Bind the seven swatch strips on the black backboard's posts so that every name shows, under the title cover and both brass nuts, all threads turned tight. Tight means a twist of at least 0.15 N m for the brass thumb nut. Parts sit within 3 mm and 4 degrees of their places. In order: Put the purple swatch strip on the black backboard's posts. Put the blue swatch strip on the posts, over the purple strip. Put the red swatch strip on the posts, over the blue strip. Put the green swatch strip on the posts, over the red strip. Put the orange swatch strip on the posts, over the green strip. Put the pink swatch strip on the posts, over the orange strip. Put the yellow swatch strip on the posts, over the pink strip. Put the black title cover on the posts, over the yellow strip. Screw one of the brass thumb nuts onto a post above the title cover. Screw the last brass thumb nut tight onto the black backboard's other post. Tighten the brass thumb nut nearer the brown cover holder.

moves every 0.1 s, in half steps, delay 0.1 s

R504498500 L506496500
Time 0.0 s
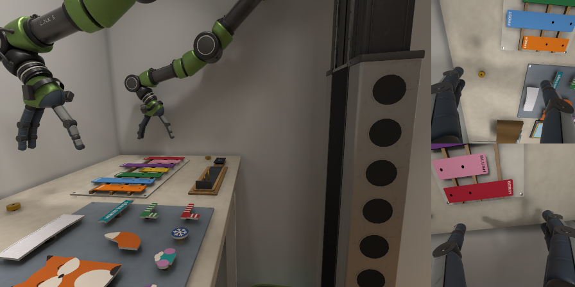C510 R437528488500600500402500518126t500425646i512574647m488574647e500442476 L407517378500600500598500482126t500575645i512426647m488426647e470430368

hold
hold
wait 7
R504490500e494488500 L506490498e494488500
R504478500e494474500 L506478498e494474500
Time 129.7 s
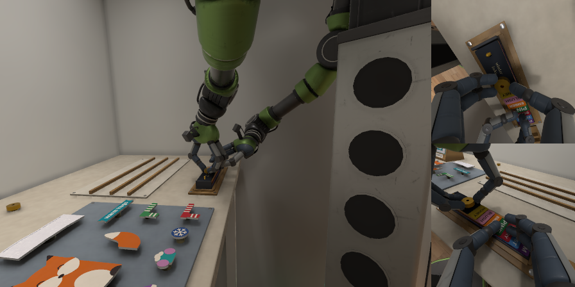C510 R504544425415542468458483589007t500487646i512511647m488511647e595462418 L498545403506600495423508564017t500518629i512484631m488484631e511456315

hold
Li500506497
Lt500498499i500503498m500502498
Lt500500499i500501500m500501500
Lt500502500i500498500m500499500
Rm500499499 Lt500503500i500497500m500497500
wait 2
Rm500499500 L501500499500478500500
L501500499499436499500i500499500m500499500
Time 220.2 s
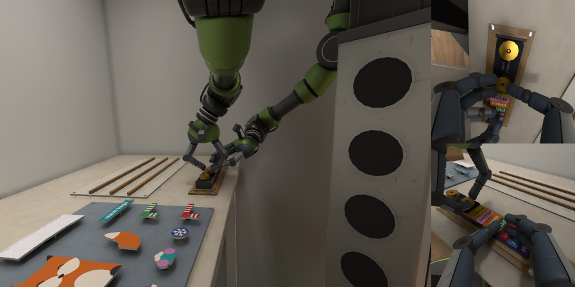C510 R504544425415542468459483589007t500487646i512511647m488511647e595462418 L498545403507600499401507511012t500514626i512483631m488486631e509458321

hold
L500504497500508500500
L500504497500508500500
hold
hold
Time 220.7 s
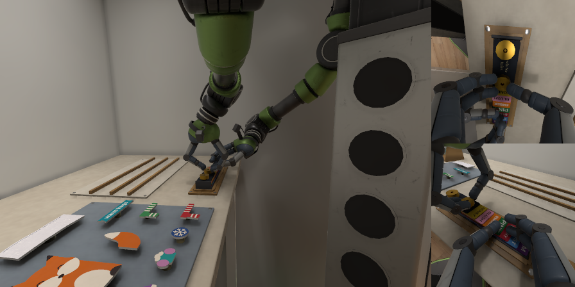C510 R504544425415542468458484589007t500487646i512511647m488511647e595462418 L498545403506600499402507519012t500514626i512483631m488486631e509457320

hold
L500500500500500500500
hold
hold
Li500513493
L500500500500500500500
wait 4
L500502497t500496498i500507497m500504497
L500504497500504497500t500501500i500500501m500499500
Lt500502500i500498500m500498500
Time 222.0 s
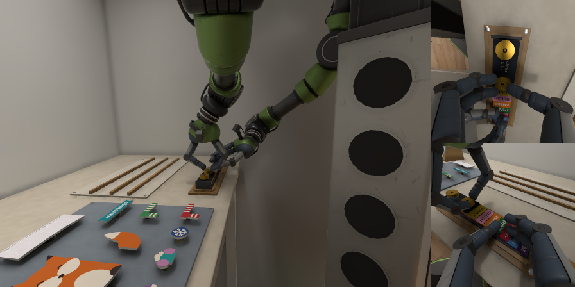C510 R504544425415542468459484589007t500487646i512511647m488511647e595462418 L498544403506600499402506519012t500514626i512483632m488486631e509457320

Lt500503500i500497500m500497500
Lt500505501i500495500m500495500
Lt500511502i500493499m500490500
L500502497t500513503
Lt500509503
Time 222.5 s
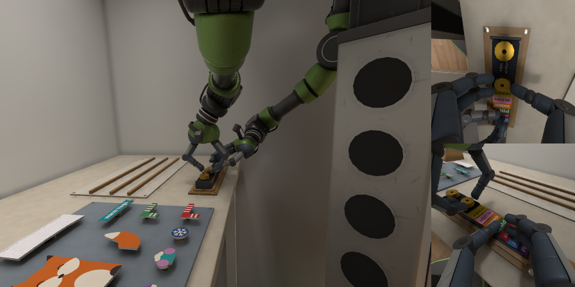C510 R504544425415542468459483589007t500487646i512511647m488511647e595462418 L498545403507600498402507520027t500521627i512477631m488479631e509457320

Lt500503502i500499500
hold
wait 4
L500490500
L500474500t500501501i500499500m500499500
R503494497 L492454500501496501500t500509504i500491503m500491503
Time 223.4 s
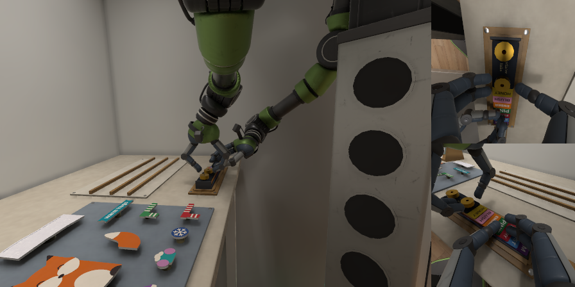C510 R504544425415542468459484589007t500487646i512511647m488511647e595462418 L498544403507600498402507520035t500527629i512475631m488475631e509457319

R506476497i500501500 L480440498500490503500
R515452498t500491500i500509500m500508500 L462428497500480506500
R535432500t500490500i500510500m500510500 L445418498499472507500
R561424499 L435414497500468508500t500501500
R583424498m500505500 L432416497500468508500
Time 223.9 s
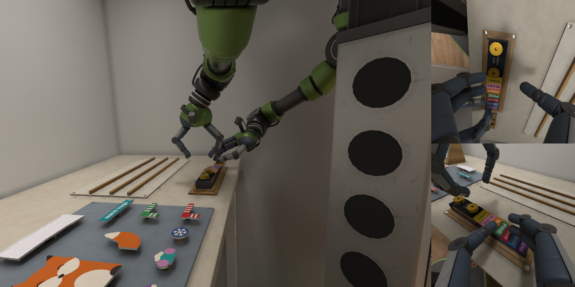C510 R507537425415543468458484589021t500480646i512518647m488518647e600462414 L491531403505600499401505510052t500535633i512466634m488466634e511457317

R585432499 L440428497500470508500
R572446499 L452444499499476507500
R550464499 L469464498499484504500
L482480499
R511492500
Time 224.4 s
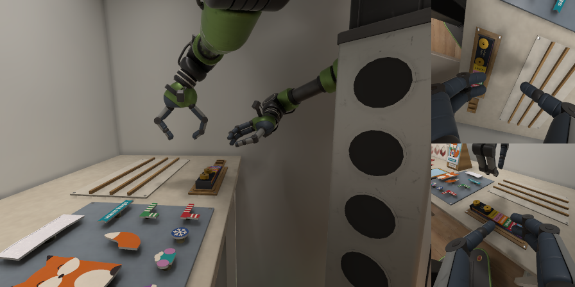C510 R521526425415543468458484590026t500478646i512521647m488521647e611460401 L481519402501600500400501493053t500536633i512466634m488466634e516457320

hold
hold
hold
hold
hold
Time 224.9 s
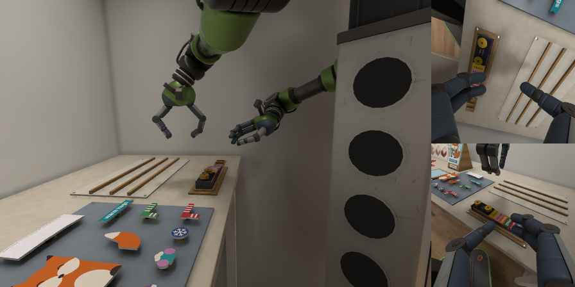C510 R521525425415542468458484590026t500478646i512521647m488521647e611460400 L480519402501600500400500492053t500536633i512466634m488466634e516457320

hold
hold
hold
hold
hold
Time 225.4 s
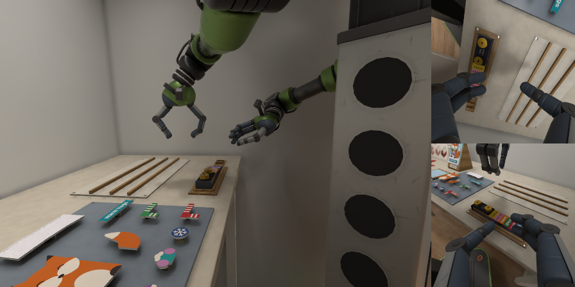C510 R521525425415542468458484590026t500478646i512521647m488521647e611460400 L480519402500600500400500492053t500536633i512466634m488466634e516457320

done
